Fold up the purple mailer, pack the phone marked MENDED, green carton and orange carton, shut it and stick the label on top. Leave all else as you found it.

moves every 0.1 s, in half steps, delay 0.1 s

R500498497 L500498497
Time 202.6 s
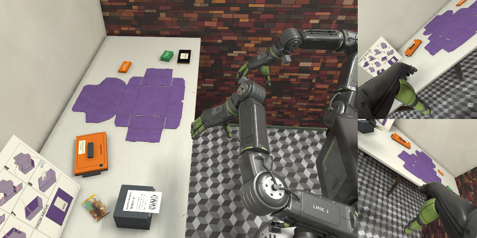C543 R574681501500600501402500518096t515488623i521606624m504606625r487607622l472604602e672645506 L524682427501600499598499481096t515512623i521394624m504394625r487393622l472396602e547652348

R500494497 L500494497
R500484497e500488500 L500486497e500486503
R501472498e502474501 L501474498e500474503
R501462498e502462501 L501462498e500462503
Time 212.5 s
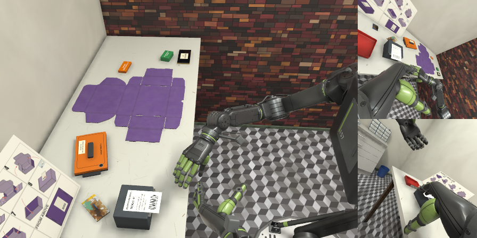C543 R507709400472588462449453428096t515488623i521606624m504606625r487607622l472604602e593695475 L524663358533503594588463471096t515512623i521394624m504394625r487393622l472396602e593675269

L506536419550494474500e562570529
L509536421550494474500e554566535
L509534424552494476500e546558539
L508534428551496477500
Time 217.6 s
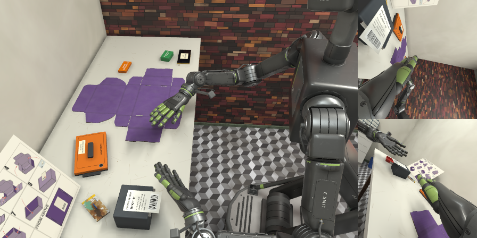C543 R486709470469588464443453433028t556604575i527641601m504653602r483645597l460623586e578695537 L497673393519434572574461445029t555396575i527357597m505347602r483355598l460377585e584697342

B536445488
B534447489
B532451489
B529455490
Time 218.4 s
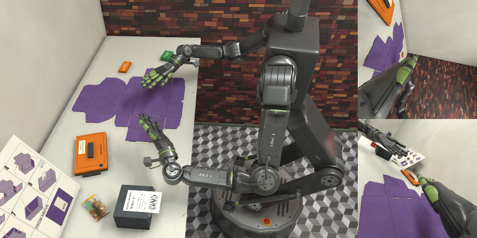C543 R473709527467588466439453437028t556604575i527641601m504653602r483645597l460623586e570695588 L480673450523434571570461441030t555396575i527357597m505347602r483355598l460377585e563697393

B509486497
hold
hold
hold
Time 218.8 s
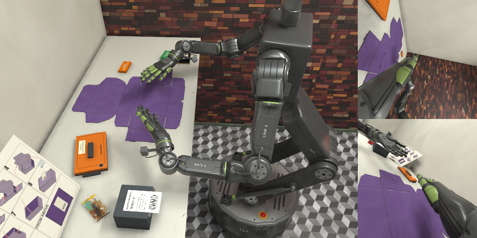C543 R472709536467588466438453437028t556604575i527641601m504653602r483645597l460623586e569695596 L478673458524434571570461440030t555396575i527357597m505347602r483355598l460377585e560697401

hold
hold
hold
hold
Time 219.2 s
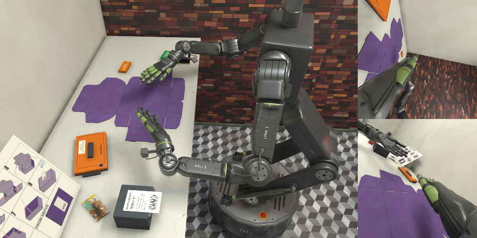C543 R472709535467588467438453437028t556604575i527641601m504653602r483645597l460623586e569695595 L478673457524433571570461440030t555396575i527357597m505347602r483355598l460377585e560697400

hold
hold
R503514503 L502498501
R502534504500502500500 L499498504
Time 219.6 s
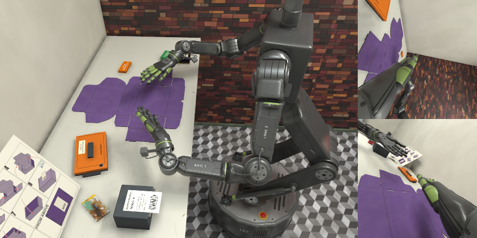C543 R472709535467588467438453437028t556604575i527641601m504653602r483645597l460623586e569695595 L478673457524433571570461440030t555396575i527357597m505347602r483355598l460377585e560697400

R503556505 L495498506500502500500
R503568505500502500500 L495498506500504500500
R503560505500502500500 L498498506
R505542504 L499498504
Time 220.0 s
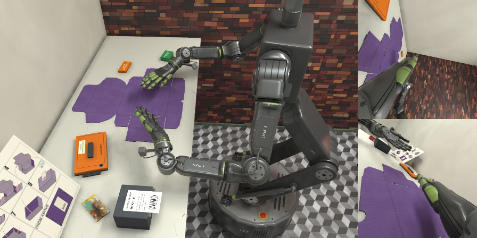C543 R472720536467588467437453438028t556604575i527641601m504653602r483645597l460623586e572698593 L476673458525433570569461439030t555396575i527357597m505347602r483355598l460377585e558697401

R503520503
hold
hold
hold
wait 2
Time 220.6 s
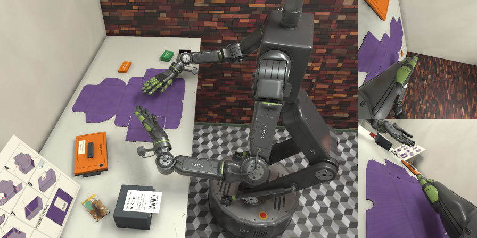C543 R472726537467588467437453438028t556604575i527641601m504653602r483645597l460623586e573700592 L476673459525433570569461439030t555396575i527357597m505347602r483355598l460377585e557697401

R503496503
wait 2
R502498501
hold
L502496501
L502492501503504497500
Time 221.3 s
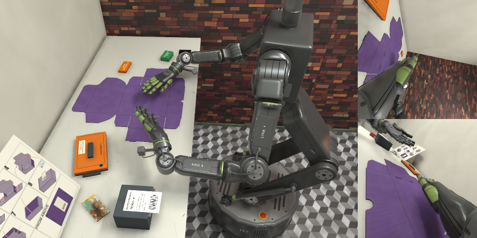C543 R472726537467588467437453438028t556604575i527641601m504653602r483645597l460623586e573700592 L476673459525433570569461439030t555396575i527357597m505347602r483355598l460377585e557697401

L503484500506506492500
L503474500513510485500
L503464503518514479500e494490492
L502456501523518472500e490486487
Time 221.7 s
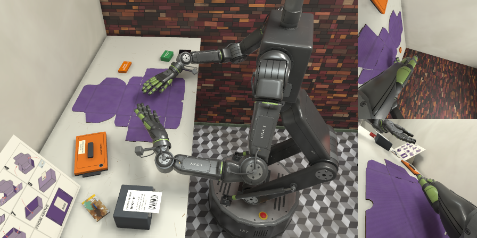C543 R472726537467588467437453438028t556604575i527641601m504653602r483645597l460623586e573700592 L476668458522425562559460430030t555396575i527357597m505347602r483355598l460377585e556696400

L501450498528524466500e489484488
L500444497532530459500e489484488
L497442495534534453500e488482487
L495442493538540448500e486480486
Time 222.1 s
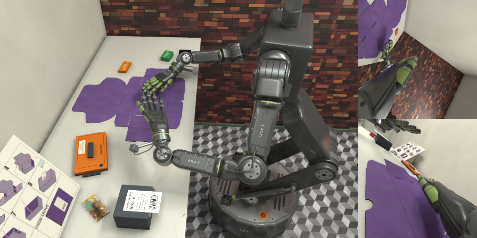C543 R472726537467588467437453438028t556604575i527641601m504653602r483645597l460623586e573700592 L474656456507408539530465411030t555396575i527357597m505347602r483355598l460377585e554693398

L494442492539548444500e484476484
L491446492540554440500e484474484
L487452494543558437500e486474483
L482458493544562432500e486472483
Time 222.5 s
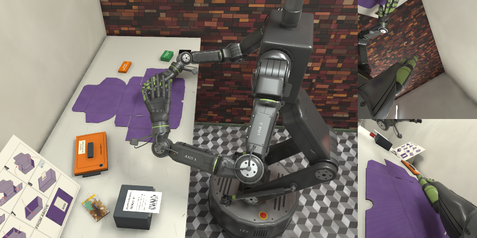C543 R472726537467588467437453438028t556604575i527641601m504653602r483645597l460623586e573700592 L470645454472405513481492402030t555396575i527357597m505347602r483355598l460377585e551687394

L480464493545566431500e486470483
L480470496546570429500e486468483
L477480499549572429500e487468484
L476488501551572430500e486466486
